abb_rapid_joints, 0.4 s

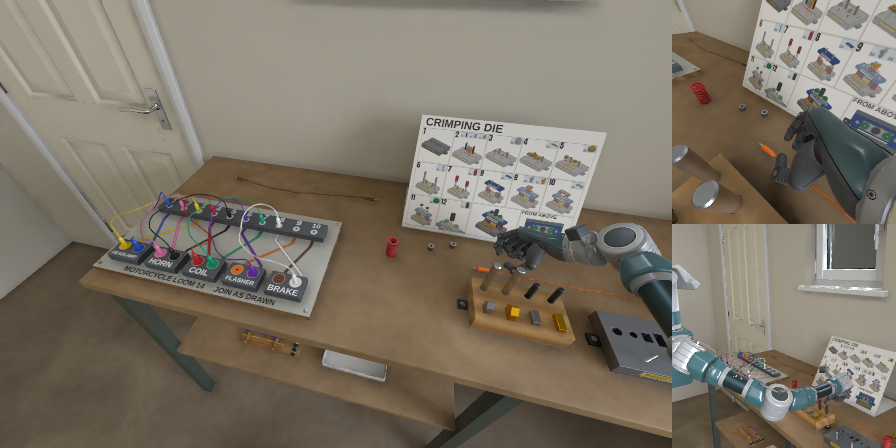R joints 52 45 -45 58 101 -61 -17, 651 -255 888, -16 51 -85, 94 33 2, 11, tips 17 28 107, 17 66 108, 6 43 74, -10 40 66, -21 40 60. Torso joints 705. Base. Camera 134 15 1431, 70 18 -69, 24 -97 0
MoveAbsJ [51.9,45.2,-45.2,58.4,101.4,-61.0,-16.9], vmax, fine, tool0;
g_MoveTo 11.2;
Set_thumb [17.0,28.3,106.7];
Set_index [17.3,65.9,108.1];
Set_middle [6.2,43.1,74.1];
Set_ring [-9.6,40.2,66.3];
Set_little [-21.0,39.6,59.6];
Set_torso [704.9];
Set_base [0.0,0.0,0.0];

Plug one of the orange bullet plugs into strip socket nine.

MoveAbsJ [49.9,44.8,-47.7,60.8,101.0,-55.7,-14.4], vmax, fine, tool0;
g_MoveTo 11.3;
Set_thumb [17.1,28.4,106.7];
Set_index [17.5,66.2,107.8];
Set_middle [6.2,43.3,74.3];
Set_ring [-9.7,39.7,65.9];
Set_little [-20.8,39.6,59.7];
Set_base [0.1,0.2,0.0];
